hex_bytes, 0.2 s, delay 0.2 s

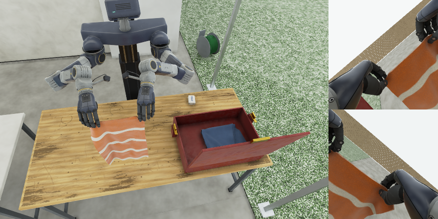R -280 742 478, 14 88 -45, 26 -47 -84, 0, tips 17 46 121, 23 59 126, 4 57 125, -13 51 122, -28 53 109. L -79 742 517, -1 88 -47, 3 47 88, 0, tips 18 -46 122, 23 -62 127, 5 -58 126, -12 -50 122, -28 -52 110. Base. Camera 1262, 2 80 60, 100 -3 0

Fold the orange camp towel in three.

7E48CB86E7E87FE80CFFF8008008008008008008008008008008008008008008007D173B87B800800800FFF800800800800800800800800800800800800800800800800800800
